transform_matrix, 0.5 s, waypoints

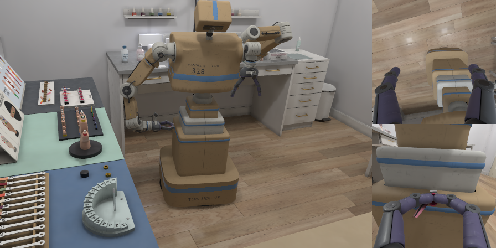R 21 -180 500, -8 100 -5, 100 8 0, 0, tips 0 -9 130, 0 6 131. L 385 136 846, 0 0 -100, 0 -100 0, 126, tips 0 75 146, 0 -74 147. Base. Camera 1880 -472 1412, -89 18 -43, 17 98 5
right matrix: -0.005 0.997 -0.075 0.021 0.051 0.075 0.996 -0.180 0.999 0.001 -0.052 0.500; gripper: 0.000; thumb: 0.000 -0.009 0.130; index: 0.000 0.006 0.131
left matrix: 1.000 -0.001 0.000 0.385 -0.001 -1.000 0.005 0.136 0.000 -0.005 -1.000 0.846; gripper: 0.126; thumb: 0.000 0.075 0.146; index: 0.000 -0.074 0.147
base: 0.000 0.000 0.000

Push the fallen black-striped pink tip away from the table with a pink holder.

right matrix: -0.004 0.998 -0.066 0.017 0.050 0.066 0.997 -0.178 0.999 0.001 -0.050 0.500; thumb: 0.000 -0.007 0.129; index: 0.000 0.004 0.130
left matrix: 1.000 -0.001 0.000 0.385 -0.001 -1.000 0.004 0.136 0.000 -0.004 -1.000 0.847
